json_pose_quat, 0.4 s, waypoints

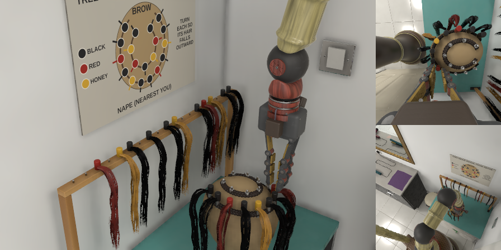R 466 25 990, -1 0 -100, 99 16 -1, 17. Base. Camera 15 746 1543, 64 -62 -45, -70 -72 0
{"arm": {"position": [0.466, 0.025, 0.990], "rotation": [0.002, -0.648, -0.761, 0.003], "gripper": 0.017}, "base": [0.000, 0.000, 0.000]}

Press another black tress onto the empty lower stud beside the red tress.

{"arm": {"position": [0.484, 0.021, 1.035], "rotation": [-0.001, -0.692, -0.722, 0.001], "gripper": 0.020}}
